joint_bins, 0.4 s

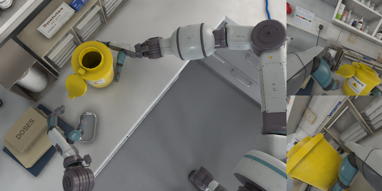R joints -55 123 64 95 57 15 113, 852 -166 59, 10 97 -23, 99 -11 -1, 119, tips 22 -36 140, 30 150 139, 6 151 140. L joints 85 51 -48 125 30 -53 105, 767 67 177, 39 -77 -51, -92 -32 -22, 62, tips 21 -17 153, 30 -99 154, 6 -100 155. Torso joints 366. Camera 458 -1 1153, 15 -16 -98, -77 -64 -1

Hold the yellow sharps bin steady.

128 128 128 128 128 128 128 255 128 130 129 128 125 130 128 126 130 122 125 129 126 125 128 133 123 128 125 128 128 131 128 128 131 127 128
